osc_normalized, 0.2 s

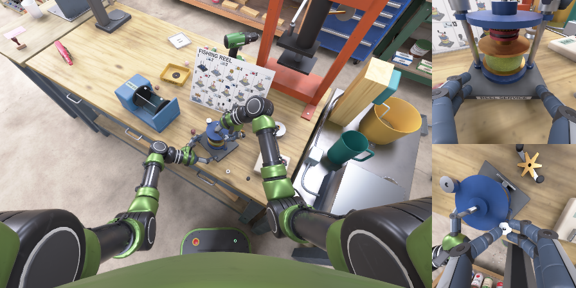R 522 -55 1043, 2 14 -99, -13 -98 -14, 7, tips 0 -11 143, 12 16 146, -12 11 146. L 527 31 934, 56 -70 -45, -80 -60 -8, 109, tips 0 64 145, 12 -63 147, -12 -62 146. Base. Camera 94 -2 1802, 46 -1 -89, -2 -100 0

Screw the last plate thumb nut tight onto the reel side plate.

[-0.001, 0.004, -0.002, 0.000, 0.002, -0.332, 1.00, 0.000, 0.023, -0.013, 0.000, -0.021, -0.012, 0.000, -0.023, -0.008, 0.000, 0.000, 0.000, 0.000, 0.000, 0.000, -0.73, 0.000, 0.000, 0.000, 0.000, 0.000, 0.000, 0.000, 0.000, 0.000, 0.000, 0.000, 0.000]
